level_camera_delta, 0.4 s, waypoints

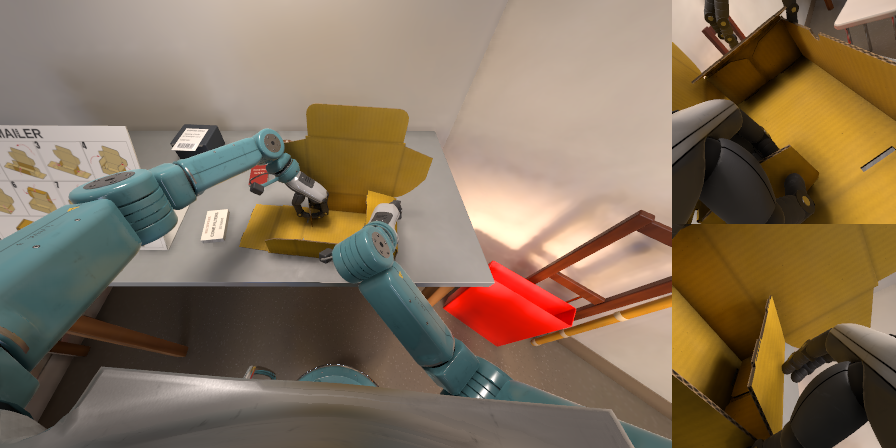R 125 466 298, 37 91 16, 25 -27 93, 80, tips 16 0 125, 19 95 126, 4 96 125. L -61 531 394, -1 99 -13, -99 0 12, 0, tips 23 -33 107, 20 -47 106, 6 -45 63. Base. Head 4 55. Camera 555, 0 82 57, 100 0 0

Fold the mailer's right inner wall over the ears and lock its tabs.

R501507502491495497497t500501500i504495501 L500503499499501500500t496489492i503514489m500500500 B500500500
